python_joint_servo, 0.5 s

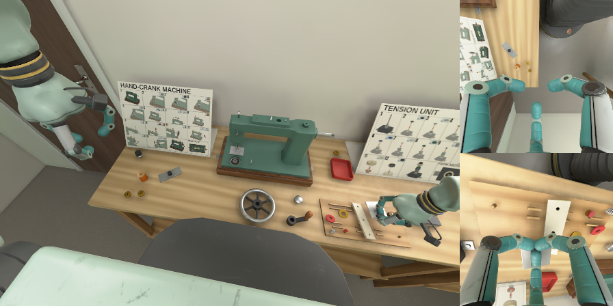R joints 50 75 -78 90 -109 68 103, 399 -470 50, 5 19 -98, 33 92 20, 5, tips 0 -11 131, 7 1 131, -12 6 133. L joints 134 75 -108 132 -110 127 -137, 305 350 396, 0 1 -100, -86 -51 0, 40, tips 0 28 133, 24 -14 133, -24 -14 133. Torso joints 462. Base. Head 10 52. Camera 99 12 691, 61 10 -79, 17 -99 0
right.servo_j([0.877, 1.301, -1.363, 1.579, -1.896, 1.189, 1.790])
right.gripper.move(0.005)
right.move_thumb(0.000, -0.011, 0.131)
right.move_index(0.007, 0.001, 0.131)
right.move_middle(-0.012, 0.006, 0.133)
left.servo_j([2.343, 1.310, -1.877, 2.302, -1.921, 2.218, -2.389])
left.gripper.move(0.040)
left.move_thumb(0.000, 0.028, 0.133)
left.move_index(0.024, -0.014, 0.133)
left.move_middle(-0.024, -0.014, 0.133)
torso.move(0.462)
base.move(0.000, 0.000, 0.000)
head.move(0.169, 0.903)

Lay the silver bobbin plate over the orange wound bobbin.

right.servo_j([0.945, 1.304, -1.384, 1.819, -2.060, 1.257, 1.607])
right.gripper.move(0.000)
right.move_thumb(0.000, -0.006, 0.128)
right.move_index(-0.002, -0.002, 0.124)
right.move_middle(0.000, 0.000, 0.124)
left.move_index(0.025, -0.014, 0.133)
